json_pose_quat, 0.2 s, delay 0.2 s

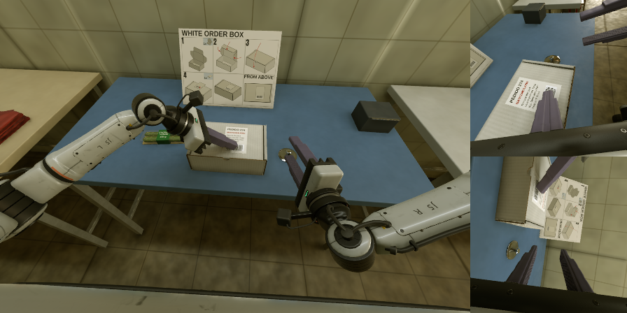R 469 -133 154, 96 15 -25, 25 -1 97, 50. L 529 32 100, 25 -68 -69, -94 -34 -1, 0. Base. Head 3 52. Camera 144 4 528, 62 3 -78, 5 -100 0
{"right": {"position": [0.469, -0.133, 0.154], "rotation": [0.387, 0.530, 0.586, 0.476], "gripper": 0.050}, "left": {"position": [0.529, 0.032, 0.100], "rotation": [0.222, 0.751, -0.531, 0.325], "gripper": 0.000}, "base": [0.000, 0.000, 0.000], "head": [0.049, 0.902]}

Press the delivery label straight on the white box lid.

{"right": {"position": [0.471, -0.134, 0.153], "rotation": [0.387, 0.530, 0.586, 0.475]}, "left": {"position": [0.528, 0.033, 0.088], "rotation": [0.221, 0.755, -0.533, 0.313]}}
